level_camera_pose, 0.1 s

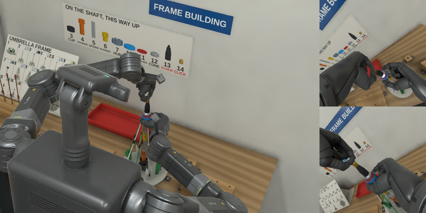R 14 967 1239, -61 26 75, 77 0 63, 22, tips 15 22 124, 15 72 125, 6 46 63, -10 43 56, -22 42 51. L 9 890 1246, 1 100 1, -43 1 -90, 0, tips 17 -41 106, 19 -50 107, 7 -45 63, -10 -43 56, -22 -42 51. Base. Camera 1247, 4 59 80, 100 -6 0
R504742560439526575577500563022t500500500i500500500m500500500r500500500l500500500 L502723561501600501457501410000t500500500i500500500m500500500r500500500l500500500 B500500500

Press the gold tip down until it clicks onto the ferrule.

R504742560439526575578500563007t500512498i501488498 Lt504478483i505520484m500501501l500500499
